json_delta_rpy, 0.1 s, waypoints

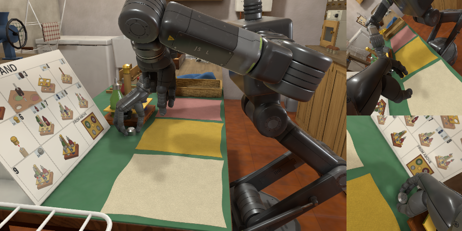R 483 231 15, 0 3 -100, 94 34 0, 27, tips 15 23 125, 24 65 126, 6 66 125, -10 40 66, -22 39 59. L 368 473 182, -1 0 -100, 17 98 0, 37, tips 15 -20 124, 24 -72 125, 6 -72 125, -10 -40 66, -22 -39 60. Base. Camera 365 1066 385, -2 -93 -36, -100 3 0

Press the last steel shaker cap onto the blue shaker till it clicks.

{"right": {"position": {"x": 0.2, "y": -0.1, "z": 0.6}, "grip": 0.27, "thumb": {"thumb_x": 0.2, "thumb_y": 0.1, "thumb_z": -1.1}, "index": {"index_x": -0.3, "index_y": -0.5, "index_z": -0.4}, "middle": {"middle_x": 0.0, "middle_y": -3.8, "middle_z": -0.1}, "ring": {"ring_x": -0.1, "ring_y": 0.7, "ring_z": -0.3}, "little": {"little_x": 0.6, "little_y": 0.8, "little_z": -0.8}}, "left": {"position": {"x": -0.1, "y": 0.6, "z": 0.9}, "thumb": {"thumb_x": 0.2, "thumb_y": 0.2, "thumb_z": 0.1}, "index": {"index_x": -0.2, "index_y": -0.3, "index_z": -0.3}, "middle": {"middle_x": 0.0, "middle_y": -0.2, "middle_z": 0.1}, "ring": {"ring_x": 0.0, "ring_y": 0.0, "ring_z": -0.4}, "little": {"little_x": 0.7, "little_y": -0.8, "little_z": -0.5}}}
